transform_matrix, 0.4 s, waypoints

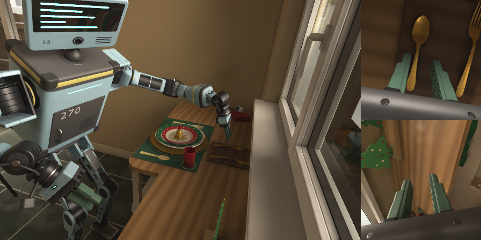R 523 -294 188, 61 37 -70, -60 -37 -71, 26. L 670 464 89, 34 5 -94, 18 -98 1, 30. Base. Camera 933 -564 670, -43 79 -44, 86 50 5
right matrix: 0.524 -0.599 0.606 0.523 -0.852 -0.368 0.373 -0.294 0.000 -0.712 -0.703 0.188; gripper: 0.026
left matrix: 0.921 0.183 0.343 0.670 0.175 -0.983 0.055 0.464 0.347 0.009 -0.938 0.089; gripper: 0.030
base: 0.000 0.000 0.000

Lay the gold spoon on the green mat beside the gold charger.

right matrix: 0.524 -0.598 0.606 0.523 -0.852 -0.368 0.374 -0.294 -0.001 -0.712 -0.702 0.188
left matrix: 0.921 0.198 0.335 0.677 0.185 -0.980 0.070 0.470 0.342 -0.003 -0.940 0.025
